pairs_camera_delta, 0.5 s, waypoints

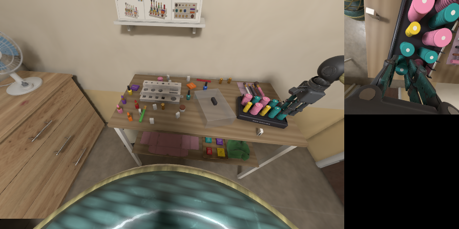R 593 -27 632, 2 60 80, 28 -77 57, 27. Camera 581, 0 -64 -77

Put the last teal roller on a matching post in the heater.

position x=-1 y=+4 z=+6 rotation rx=-0.2 ry=-0.1 rz=+0.0 grip=-9
